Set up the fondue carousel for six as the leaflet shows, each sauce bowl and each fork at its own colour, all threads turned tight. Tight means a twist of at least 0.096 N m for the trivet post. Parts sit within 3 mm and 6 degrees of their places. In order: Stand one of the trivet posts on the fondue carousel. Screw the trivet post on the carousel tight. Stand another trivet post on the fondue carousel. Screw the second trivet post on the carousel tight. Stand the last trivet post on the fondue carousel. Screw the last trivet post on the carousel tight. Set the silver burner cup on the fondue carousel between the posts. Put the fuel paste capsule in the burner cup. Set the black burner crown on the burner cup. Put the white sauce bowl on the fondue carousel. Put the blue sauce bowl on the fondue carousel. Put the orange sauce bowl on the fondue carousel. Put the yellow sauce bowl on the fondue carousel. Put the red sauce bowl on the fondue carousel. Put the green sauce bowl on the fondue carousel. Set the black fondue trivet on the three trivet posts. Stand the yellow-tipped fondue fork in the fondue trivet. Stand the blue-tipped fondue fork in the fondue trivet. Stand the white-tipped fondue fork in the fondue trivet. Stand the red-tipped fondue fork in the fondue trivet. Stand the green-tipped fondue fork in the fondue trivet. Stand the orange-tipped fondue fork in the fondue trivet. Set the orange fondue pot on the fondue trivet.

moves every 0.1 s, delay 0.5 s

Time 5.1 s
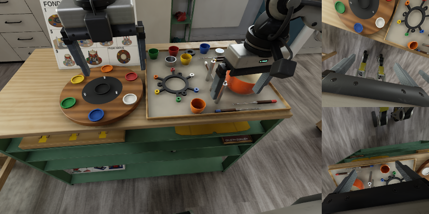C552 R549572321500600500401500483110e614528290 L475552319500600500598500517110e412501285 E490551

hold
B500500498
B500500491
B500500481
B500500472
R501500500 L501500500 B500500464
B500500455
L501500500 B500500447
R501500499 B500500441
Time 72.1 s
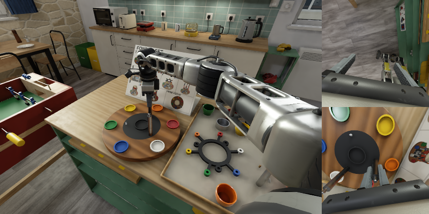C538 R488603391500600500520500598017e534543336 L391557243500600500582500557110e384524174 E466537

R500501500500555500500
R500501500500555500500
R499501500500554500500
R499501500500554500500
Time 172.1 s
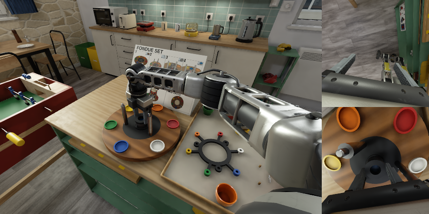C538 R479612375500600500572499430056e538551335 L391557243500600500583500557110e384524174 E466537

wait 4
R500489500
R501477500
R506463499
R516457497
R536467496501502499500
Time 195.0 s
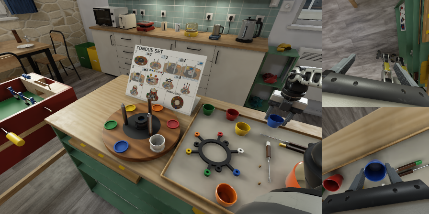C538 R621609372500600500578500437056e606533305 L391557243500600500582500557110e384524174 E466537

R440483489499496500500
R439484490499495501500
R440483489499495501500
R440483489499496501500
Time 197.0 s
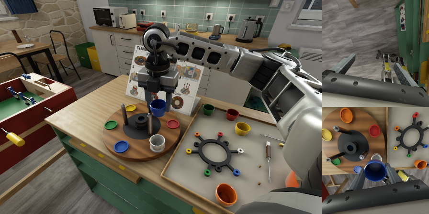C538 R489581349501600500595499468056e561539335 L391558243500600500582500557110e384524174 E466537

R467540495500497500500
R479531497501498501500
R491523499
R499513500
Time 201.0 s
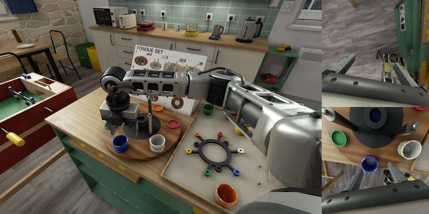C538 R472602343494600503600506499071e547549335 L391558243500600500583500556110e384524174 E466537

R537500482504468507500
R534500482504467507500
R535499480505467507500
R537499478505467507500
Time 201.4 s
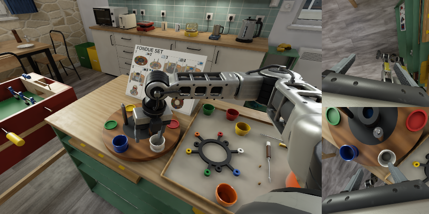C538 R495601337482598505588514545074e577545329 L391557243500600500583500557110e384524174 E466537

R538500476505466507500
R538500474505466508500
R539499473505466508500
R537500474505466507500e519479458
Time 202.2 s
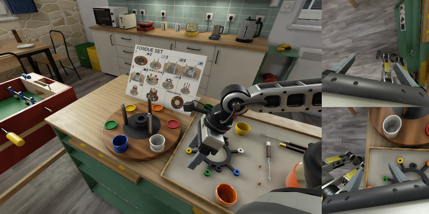C538 R528601317461592490507514599074e611526295 L391557243500600500582500557110e384524174 E466537

R531517480503479504500
R518518486502487503500
R504516492501494501500
R499510497500498500500
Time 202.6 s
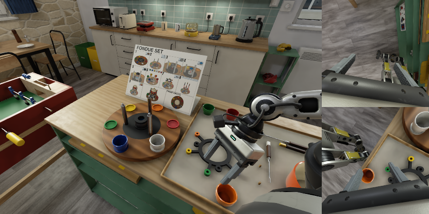C538 R542602308459589478461505592077e616520281 L391557243500600500582500557110e384524174 E466537

hold
hold
hold
hold
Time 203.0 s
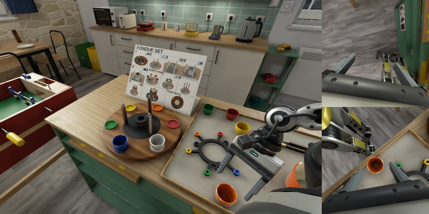C538 R550609301461588472442500582077e616519278 L391557243500600500582500557110e384524174 E466537

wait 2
R497507498
R494514496
R493517495
R493516495
R494513496
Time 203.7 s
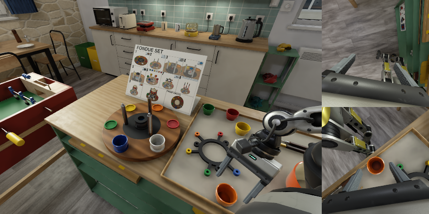C538 R550610301461588472442500582077e616519279 L391557243500600500583500557110e384524174 E466537

R495509497
R498505498
hold
hold
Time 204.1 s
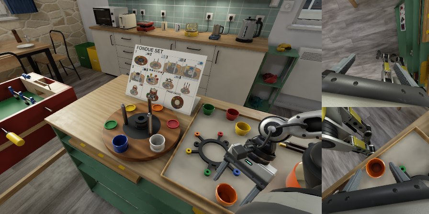C538 R547616299461588472442500582077e615521285 L391557243500600500583500557110e384524174 E466537

R500500500500500500460
R500500500500500500460
R500500500500500500460
R500500500500500500490
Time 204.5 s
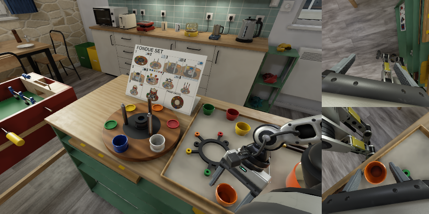C538 R546619298461588472442500582077e614522287 L391557243500600500582500557110e384524174 E466537

R500500500500500500490
R500500500500500500490
hold
hold
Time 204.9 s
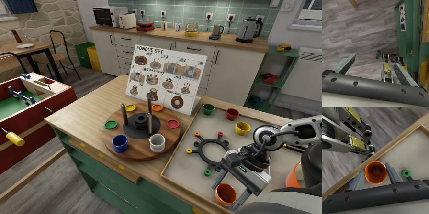C538 R546619298461588472442500582057e614522287 L391557243500600500582500557110e384524174 E466537

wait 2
R500493500
R500485500
R500478500e505494482
R500474500e505495479
R500477500
R500484499
R500492500
hold
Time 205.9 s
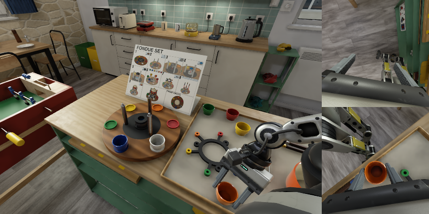C538 R546614298461588472442500582057e616521283 L391557243500600500582500557110e384524174 E466537

hold
hold
B500500501
B500500511
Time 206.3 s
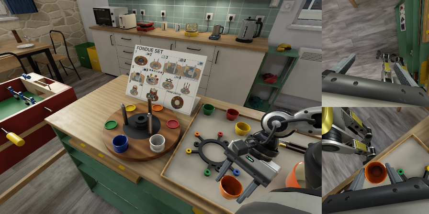C538 R546606298461588472442500582057e617519277 L391557243500600500583500557110e384524174 E466537

B500500528
R499500500 B500500544
L499500499 B500500549
L500500499 B500500542
B500500525
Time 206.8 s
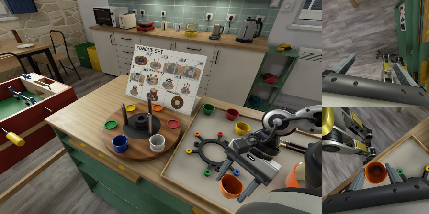C538 R546606298461588472442500582057e616519278 L391557243500600500582500557110e384524173 E466537

hold
L500500501
L500500501
hold
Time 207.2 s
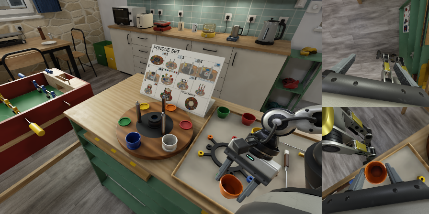C538 R546606298461588472442500582057e616519279 L391557242500600500582500557110e384524172 E466537

hold
R498499510500503500500
R495499522500506500500
R492498536500509500500
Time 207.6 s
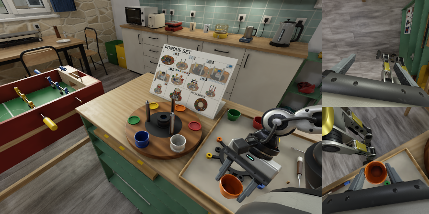C538 R546606298461588472442500582057e617519277 L391557243500600500583500557110e384524174 E466537

R489497547500512500500
R487497556500515500500
R486497561501516500500
R486496562501516500500
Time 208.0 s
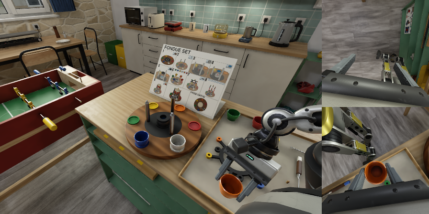C538 R545606301460588473445500583057e616520280 L391557243500600500582500557110e384524174 E466537

R487496562501517500500
R487496562501517500500
R487496562501516500500
R487496562501516500500
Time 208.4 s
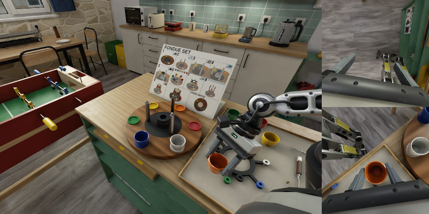C538 R540605322456588481462501592057e613526292 L391557243500600500583500557110e384524174 E466537

R487497563501517500500
R487497563501519499500
R487498563501520499500e470509530
R488500563501520500500e467508528
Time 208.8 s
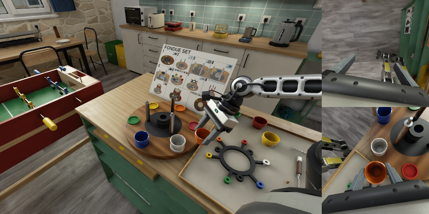C538 R534603349452588493485500599057e606533305 L391557243500600500583500557110e384524174 E466537

R489502562501520500500
R490509555501515499500
R491514547501510499500
R495518529501506499500
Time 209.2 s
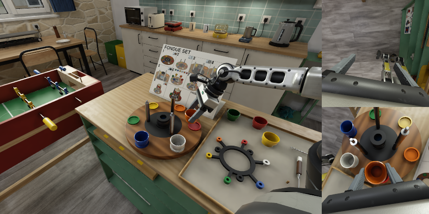C538 R528602379453588507515501599057e594538318 L391557243500600500583500557110e384524174 E466537

R499519512
R502512503
R501504500
hold
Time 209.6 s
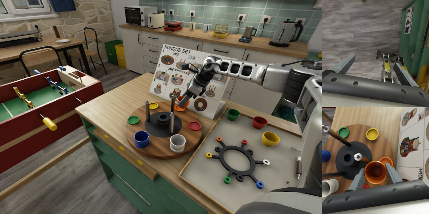C538 R523604401455588516535500594057e577543329 L391557243500600500582500557110e384524174 E466537

R500500500500500500500
hold
hold
hold
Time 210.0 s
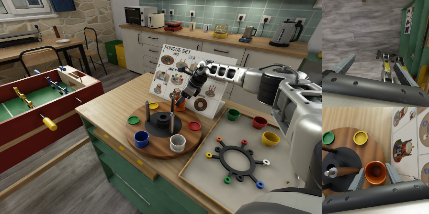C538 R523610406456588519539500592057e573546330 L391557243500600500582500557110e384524174 E466537

R500500499
R500502499
R500504500
R500505500
R500506500
R500506500
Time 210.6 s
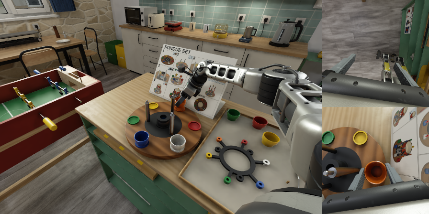C538 R523610406456588519539500592057e573546330 L391557243500600500582500557110e384524174 E466537

R500505500
R500505500
R500504500
hold
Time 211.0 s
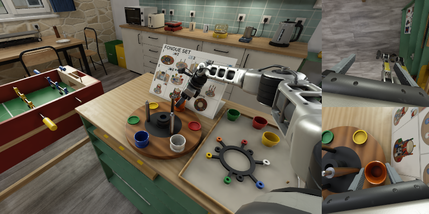C538 R523612406456588519539500592057e572547330 L391557243500600500583500557110e384524174 E466537

R501501500
hold
R501501500500500500500
hold
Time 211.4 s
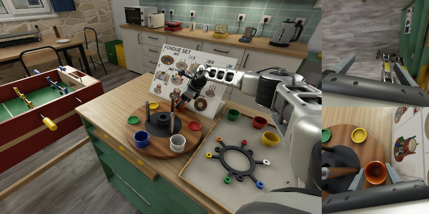C538 R523614406456588519539500592057e572548330 L391557243500600500583500557110e384524174 E466537

hold
R500501500500500500514
hold
R500501500
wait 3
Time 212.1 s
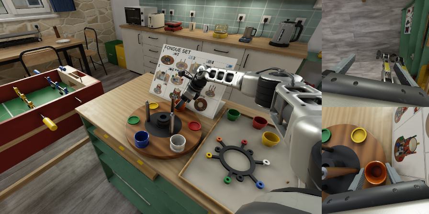C538 R523614406456588519539500592057e572548330 L391557243500600500582500557110e384524174 E466537

R505491498
R511481495
R523474488
R534473480500501500500
R546480473500503500500
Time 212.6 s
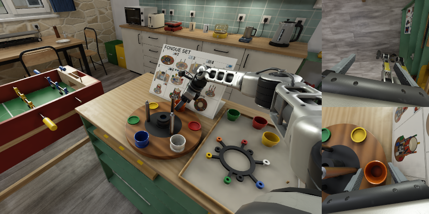C538 R523615406456588519539500592071e572548330 L391557243500600500582500557110e384524174 E466537

R552488469499503500503
R554494467499503500500
R554497467500504501500
R555499466500504501500
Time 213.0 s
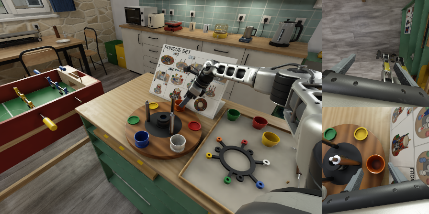C538 R535604399456588520540499592071e584542325 L391557243500600500583500557110e384524174 E466537

R556500466499503500500
R555500467499503500500e522485463
R554500467499503500500
R554500467500503500500
